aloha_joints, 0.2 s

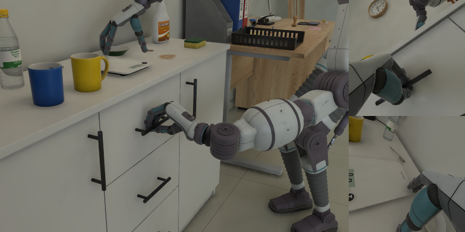R joints 109 39 -94 101 -136 67 -107, 812 -89 843, 0 0 -100, 100 0 0, 119, tips 21 -14 152, 30 130 154, 6 130 155. L joints 39 12 6 71 114 -56 -104, 783 205 653, 62 -61 -50, -35 36 -87, 0, tips 21 -51 152, 32 -62 153, 6 -61 152. Torso joints 411. Camera 1046 1302 1125, -27 -89 -36, -96 29 1
[0.689, 0.212, 0.107, 1.232, 1.998, -0.983, -1.820, 0.00, 0.021, -0.051, 0.152, 0.032, -0.062, 0.153, 0.006, -0.061, 0.152, 1.900, 0.675, -1.640, 1.755, -2.367, 1.168, -1.866, 1.00, 0.021, -0.014, 0.152, 0.030, 0.130, 0.154, 0.006, 0.130, 0.155, 0.411]

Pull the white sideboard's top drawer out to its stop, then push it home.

[0.681, 0.217, 0.107, 1.246, 1.996, -0.981, -1.811, 0.00, 0.024, -0.071, 0.144, 0.029, -0.050, 0.148, 0.006, -0.058, 0.151, 1.900, 0.676, -1.640, 1.757, -2.368, 1.168, -1.865, 1.00, 0.021, -0.014, 0.152, 0.030, 0.130, 0.154, 0.006, 0.130, 0.155, 0.411]
